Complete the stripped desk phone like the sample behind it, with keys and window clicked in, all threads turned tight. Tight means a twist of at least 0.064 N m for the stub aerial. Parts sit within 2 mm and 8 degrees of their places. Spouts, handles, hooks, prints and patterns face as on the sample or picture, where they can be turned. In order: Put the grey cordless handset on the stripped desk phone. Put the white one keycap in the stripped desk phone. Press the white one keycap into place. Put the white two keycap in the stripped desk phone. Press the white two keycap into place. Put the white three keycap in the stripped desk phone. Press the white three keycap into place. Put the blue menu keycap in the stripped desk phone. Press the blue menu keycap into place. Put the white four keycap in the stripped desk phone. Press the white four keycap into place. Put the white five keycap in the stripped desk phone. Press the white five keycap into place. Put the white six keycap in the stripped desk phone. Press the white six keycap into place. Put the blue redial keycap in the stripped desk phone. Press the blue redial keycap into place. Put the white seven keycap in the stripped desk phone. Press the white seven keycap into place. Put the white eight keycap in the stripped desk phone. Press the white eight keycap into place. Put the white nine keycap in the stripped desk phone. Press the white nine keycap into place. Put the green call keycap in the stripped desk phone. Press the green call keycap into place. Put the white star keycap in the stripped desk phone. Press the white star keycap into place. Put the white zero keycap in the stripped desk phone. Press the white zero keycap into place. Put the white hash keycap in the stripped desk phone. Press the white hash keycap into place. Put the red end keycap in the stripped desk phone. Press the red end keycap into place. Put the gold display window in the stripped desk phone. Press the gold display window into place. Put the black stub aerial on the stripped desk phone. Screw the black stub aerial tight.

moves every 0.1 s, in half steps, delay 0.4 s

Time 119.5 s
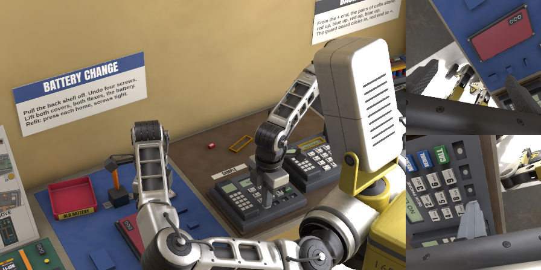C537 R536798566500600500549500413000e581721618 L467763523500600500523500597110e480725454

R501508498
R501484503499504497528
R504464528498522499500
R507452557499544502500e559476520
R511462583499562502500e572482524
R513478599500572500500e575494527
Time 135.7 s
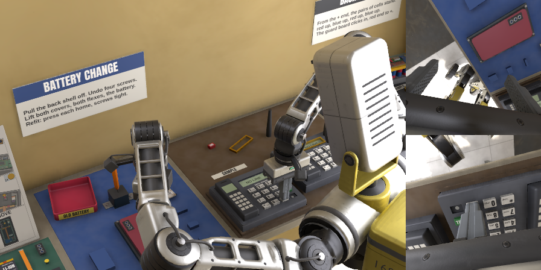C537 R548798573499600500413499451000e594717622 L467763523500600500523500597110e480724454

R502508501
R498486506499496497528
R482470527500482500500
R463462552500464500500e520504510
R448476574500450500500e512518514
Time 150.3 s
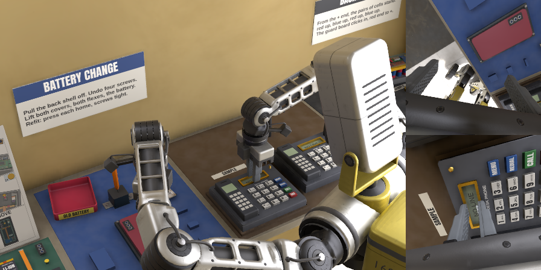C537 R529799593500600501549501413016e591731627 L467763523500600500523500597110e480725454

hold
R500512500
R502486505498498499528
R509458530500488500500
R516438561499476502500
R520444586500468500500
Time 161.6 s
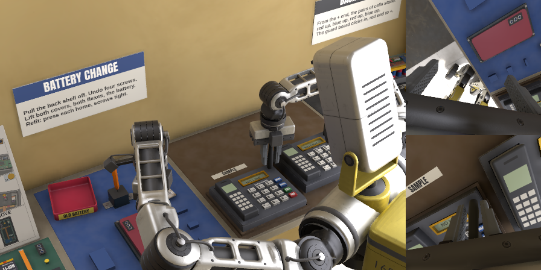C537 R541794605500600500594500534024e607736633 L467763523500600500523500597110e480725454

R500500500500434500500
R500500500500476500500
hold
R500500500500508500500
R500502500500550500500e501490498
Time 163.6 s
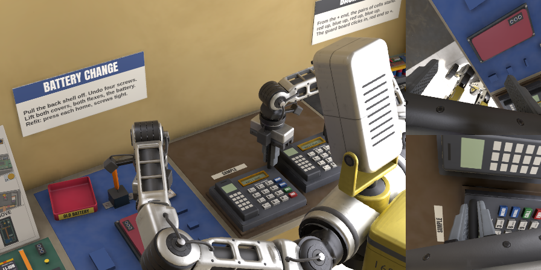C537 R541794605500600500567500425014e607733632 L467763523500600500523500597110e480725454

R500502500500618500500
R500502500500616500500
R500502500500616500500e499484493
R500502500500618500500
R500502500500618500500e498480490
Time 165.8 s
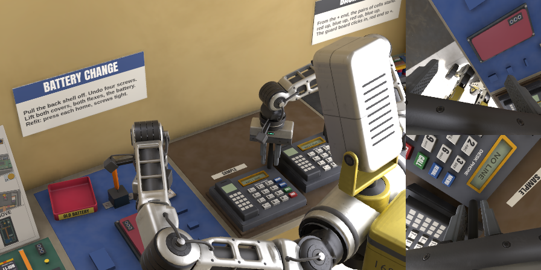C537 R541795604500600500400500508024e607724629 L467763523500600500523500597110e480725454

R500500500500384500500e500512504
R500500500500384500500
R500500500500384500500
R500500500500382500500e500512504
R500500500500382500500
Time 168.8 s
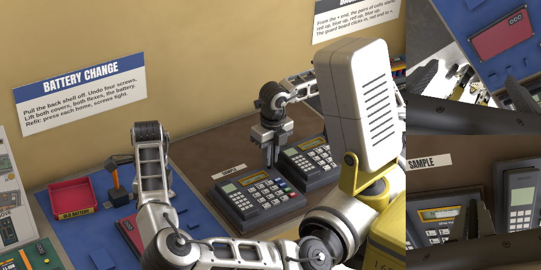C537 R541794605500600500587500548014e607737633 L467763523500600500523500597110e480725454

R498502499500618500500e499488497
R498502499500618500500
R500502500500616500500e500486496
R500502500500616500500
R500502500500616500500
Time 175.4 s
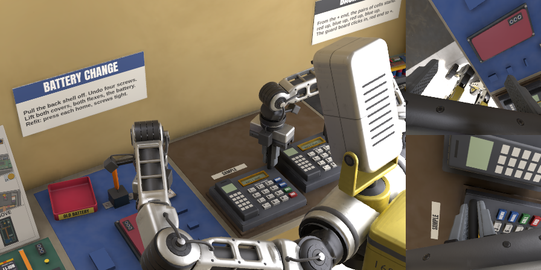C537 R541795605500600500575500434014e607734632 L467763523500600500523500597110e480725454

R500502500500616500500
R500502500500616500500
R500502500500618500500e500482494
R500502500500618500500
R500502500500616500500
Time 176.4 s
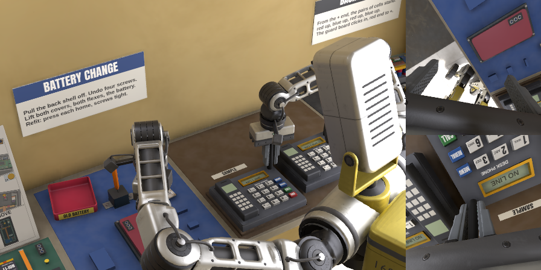C537 R541795605500600500402500482014e607727630 L467763523500600500523500597110e480725454

R500502500500522500500
hold
hold
hold
R498496499500450500500e500500500
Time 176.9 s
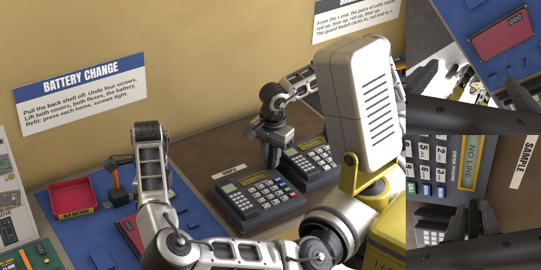C537 R541795605500600500422500562024e607723628 L467763523500600500523500597110e480725454

R498496499502400501500
R498498499502384501500
R500500500500384500500
R500500500500384500500e501516507
R500500500500384500500
R500500500500384500500
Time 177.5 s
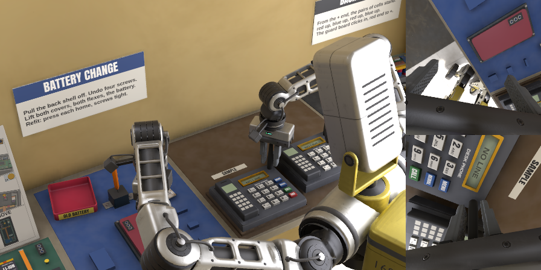C537 R541795604500600500404500530024e607724628 L467763523500600500523500597110e480725454

R502500501500384500500e500514504
R500500500500382500500
R500500500500382500500
R500500500500384500500e501508503
R500500500500384500500
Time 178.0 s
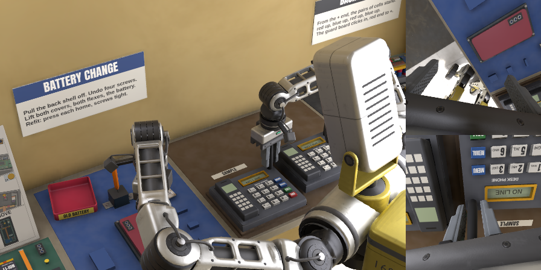C537 R541795604500600500431500428024e607729631 L467763523500600500523500597110e480725454

R500500500500384500500
R500500500500384500500
R500500500500382500500e498512504
R500502500500382500500
R500500500500384500500e501508503
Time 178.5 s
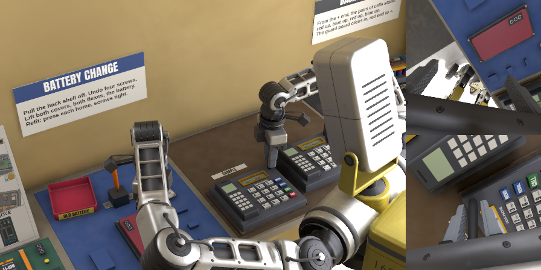C537 R541795604500600500535500406024e607732632 L467764523500600500523500597110e480725454

R502500501500384500500
R500500500500384500500
R500500500500384500500e497508501
R500500500500382500500
R500500500500382500500
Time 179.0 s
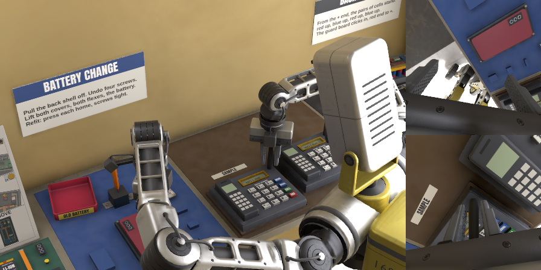C537 R541795604500600500600500490024e607736633 L467763523500600500523500597110e480725454

R500502500500384500500e497508501
R500500500500392500476
R500500500500432500500
hold
hold
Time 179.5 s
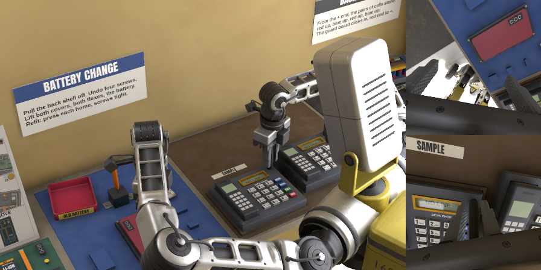C537 R541795604500600500552500585024e607739633 L467763523500600500523500597110e480725454

R498500499500500500500
hold
hold
R498504499500550500500
R498508499500600500500e499490497
R498508499500616500500
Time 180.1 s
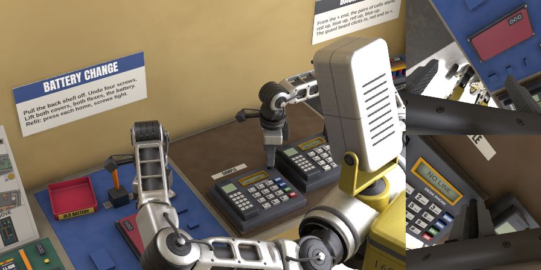C537 R541795605500600500503500600014e607740634 L467763523500600500523500597110e480725454

R498510499500618500500
R498510499500618500500
R498510499500618500500e501490498
R498510499500618500500e501488498
R498510499500620500500e501490498
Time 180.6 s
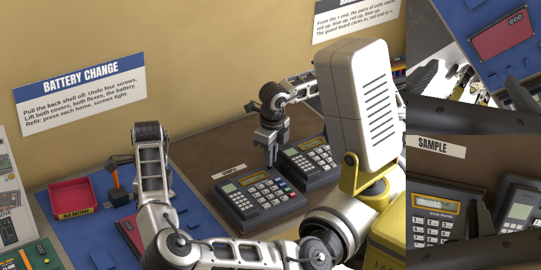C537 R541795605500600500566500575014e607738633 L467763523500600500523500597110e480725454

R498510499500620500500
R498510499500618500500
R498510499500618500500
R498510499500618500500e499488497
R498510499500618500500e500484496
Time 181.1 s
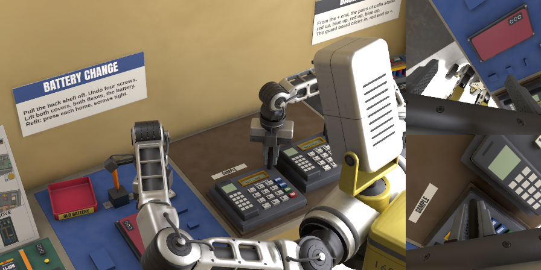C537 R541795605500600500596500473014e607736633 L467763523500600500523500597110e480725454

R498510499500620500500e500486496
R498510499500620500500
R498510499500618500500
R498510499500618500500
R498510499500620500500e498486495
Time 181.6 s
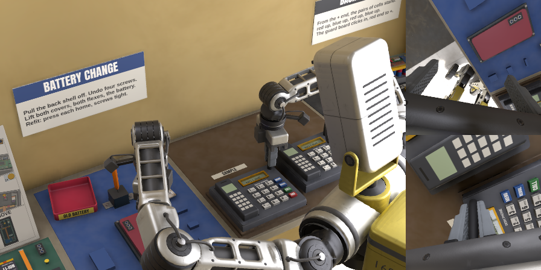C537 R541795605500600500519500402014e607732632 L467763523500600500523500597110e480725454

R498510499500620500500e498484495
R498510499500618500500e498486495
R498510499500618500500e498486495
R498510499500620500500e498486495
R498510499500620500500e496486494
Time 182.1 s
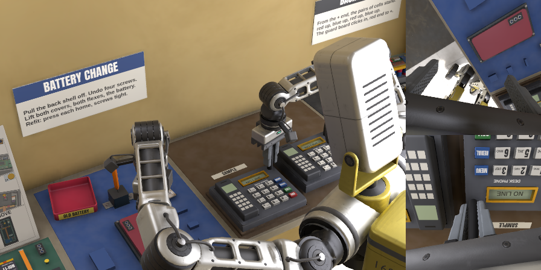C537 R541795604500600500420500441014e607729631 L467763523500600500523500597110e480725454

R498508499500612500500e496486494
R500508500500570500500e498490495
R500508500500528500500
hold
hold
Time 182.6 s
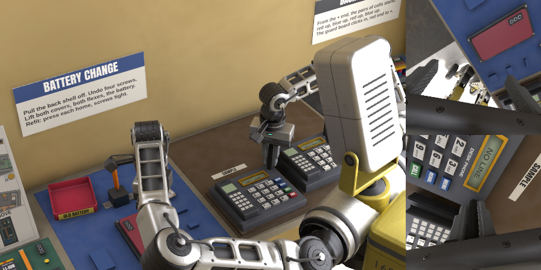C537 R541795604500600500410500544015e607725629 L467763523500600500523500597110e480725454

R499508502498502499526
hold
hold
hold
R500494500
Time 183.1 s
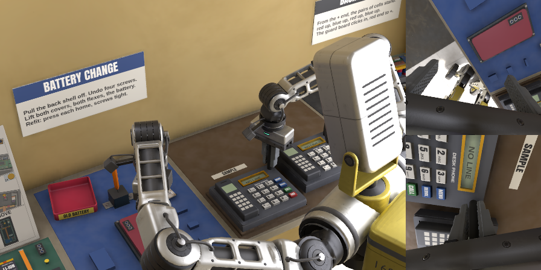C537 R541795604500600501421500562014e607723628 L467763523500600500523500597110e480725454

R500470500
R500444500
R502434501
R500434500
R500434500
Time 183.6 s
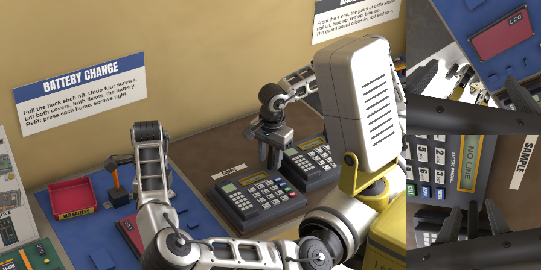C537 R541795604500600500422500562040e606723628 L467763523500600500523500597110e480725454

R503434497500498500540
R526434485500484500540
R549434471500470500540
R572438458500458500536
R586446449500450500500e565492495
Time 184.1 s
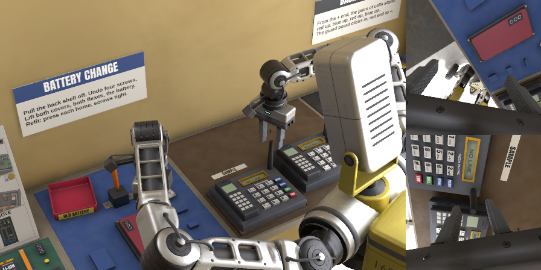C537 R541777604500600500422500562040e609718626 L467763523500600500523500597110e480725454

R595456444500448500500e566498493
R597464443501446498500e561506495
R593474448501446498500e554510494
R583486452499450497500
R560504466499456497500
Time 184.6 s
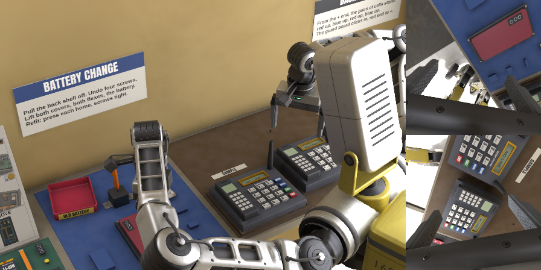C537 R558760594499600500405499531110e622714624 L467763523500600500523500597110e480725454

R533516479498466499500
R515512491498482499500
R503504497
hold
hold
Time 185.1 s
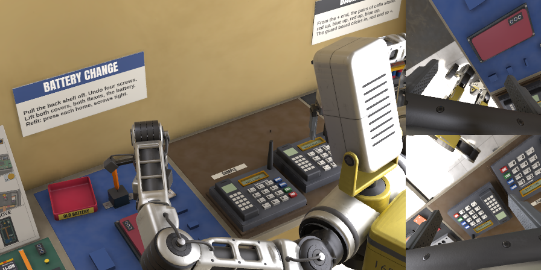C537 R579756582499600501401499485110e636717623 L467763523500600500523500597110e480725454

R500500500
hold
hold
hold
hold
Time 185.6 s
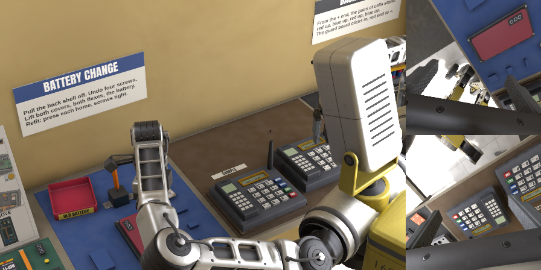C537 R580757581500600500402500480110e637718623 L467763523500600500523500597110e480725454

hold
hold
hold
hold
hold
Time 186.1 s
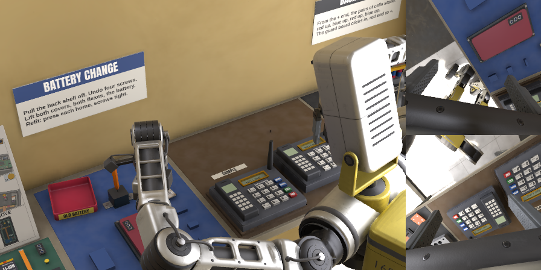C537 R580757581500600500402500481110e637718623 L467763523500600500523500597110e480725454

done
